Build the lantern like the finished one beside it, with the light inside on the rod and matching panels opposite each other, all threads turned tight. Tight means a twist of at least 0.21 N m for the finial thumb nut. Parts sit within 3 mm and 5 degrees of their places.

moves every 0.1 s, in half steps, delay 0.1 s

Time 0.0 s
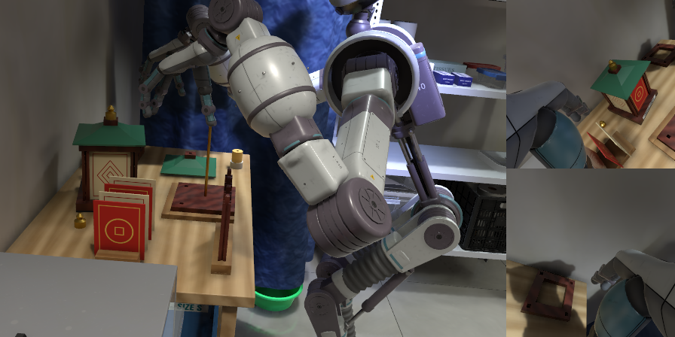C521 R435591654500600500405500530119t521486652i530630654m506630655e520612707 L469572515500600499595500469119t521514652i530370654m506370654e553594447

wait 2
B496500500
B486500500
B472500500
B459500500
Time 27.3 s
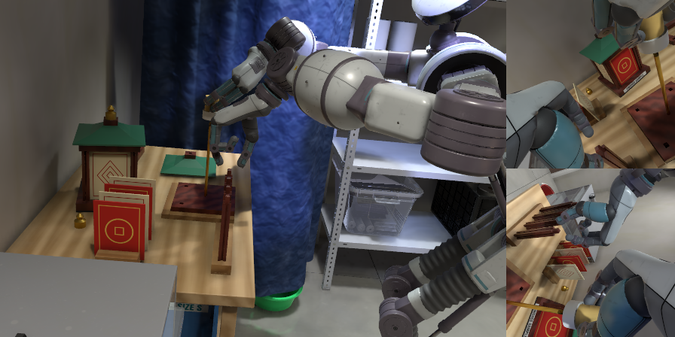C521 R485579569431570520477505403027t522533653i530579655m506582654e557560691 L498600527500600500600500501016t521468653i523416655m508446593e586545429

R500512500
R500512500
R500512500500500498500
R500512500t500516496
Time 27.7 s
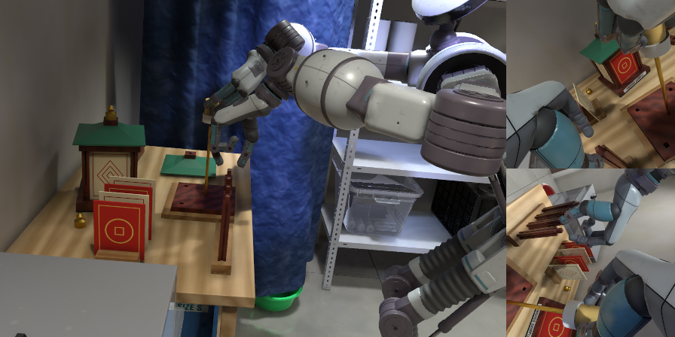C521 R485581569432570520477505403027t522533653i530579655m506582654e558561691 L498600527500600500600500501016t521468653i523416655m508446593e586545429

R500512500
R502512500
R502508500
hold
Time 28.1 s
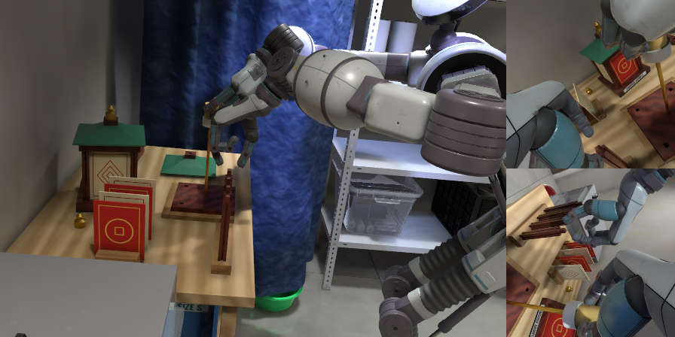C521 R485584569432570520477505403027t522533653i530579655m506582654e558563691 L498600527500600500600500501016t521468653i523416655m508446593e586545429

hold
R500522500t500515497i500492498
R498546500t500513497i500493498m500494498
R498572500t500512497e507540505
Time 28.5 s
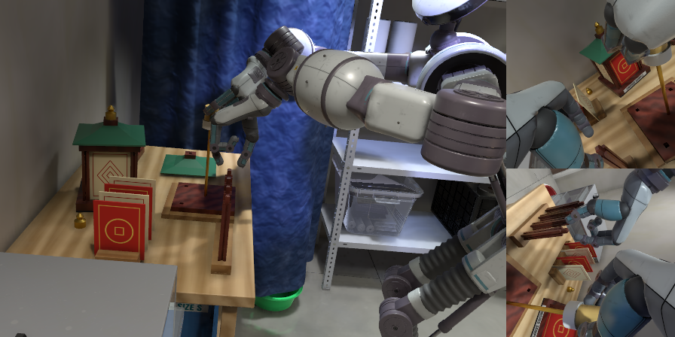C521 R485588569432571520477505403027t521532653i530579655m506582654e558566691 L498600527500600500600500501016t521468653i523416655m508446593e586545429

R500580500i500494498e509546506
R502588500498500502500t500511497e513554504
R502590500i500495499m500495498e515556503
R500592500
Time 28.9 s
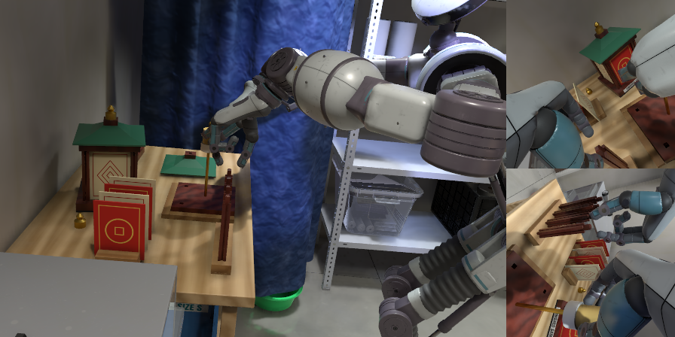C521 R485605569431570519477504403028t521532653i530579655m505582654e560576692 L498600527500600500600500501016t521468653i523416655m508446593e586545429

R500594500t501511498
R500592500
R500590500
R502580502m501495498e514544498
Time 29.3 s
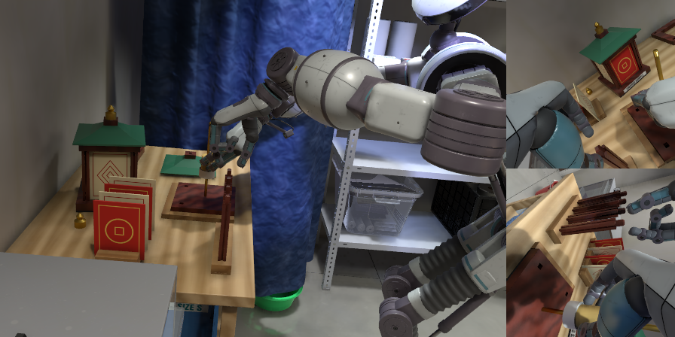C521 R485624569431570519477504403028t522532653i530579655m505582654e564588691 L498600527500600500600500501016t521468653i523416655m508446593e586545429

R502568502t500510498
R500546500500500500500
R500532500t500508499i500496499m500496499
R500514500t500503500i500499500m500499500
